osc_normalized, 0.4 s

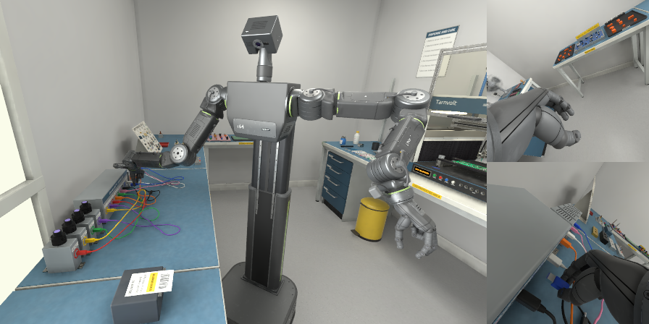R 220 -672 861, 5 -9 -99, -79 -61 2, 9, tips 11 27 105, 19 49 106, 5 50 106, -9 36 47, -18 35 43. L 360 559 1032, 8 -2 -100, -29 -96 0, 26, tips 13 -20 104, 20 -59 106, 5 -59 105, -8 -34 56, -18 -33 50. Base. Camera 985 421 1394, -84 -45 -31, -48 87 4

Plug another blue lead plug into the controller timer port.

[0.054, -0.062, -0.001, 0.000, 0.000, 0.000, 1.00, 0.000, 0.000, 0.000, 0.000, 0.000, 0.000, 0.000, 0.000, 0.000, 0.000, 0.000, 0.000, 0.000, 0.000, 0.000, 0.000, 0.000, 0.000, 0.000, 0.000, 0.000, 0.36, 0.000, 0.000, 0.000, 0.000, 0.000, 0.000, 0.000, 0.000, 0.000, 0.000, 0.000, 0.000, 0.000, 0.000, 0.000, 0.000, 0.000, 0.000]
